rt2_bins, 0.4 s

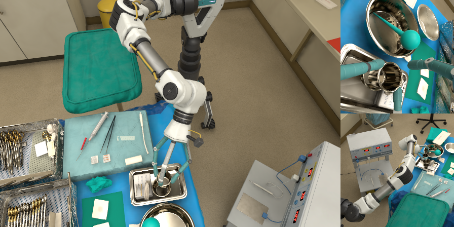R 840 -435 137, 56 -45 -70, -27 -89 36, 46, tips 0 -30 199, 23 13 198, -27 16 199. Camera 1046 -493 859, -51 18 -84, 30 95 2

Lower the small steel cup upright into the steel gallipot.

0 131 124 126 128 127 126 210 128 128 128 128 128 128 128 128 128
